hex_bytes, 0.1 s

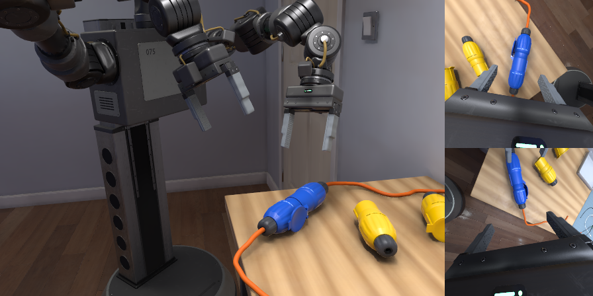R -4 154 657, 38 91 -14, 68 -38 -63, 110. L 160 232 705, -23 90 -38, -73 10 67, 86. Camera 1204, -2 31 95, 100 5 0

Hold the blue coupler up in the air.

8008008008008008000007CB81686680080080037D
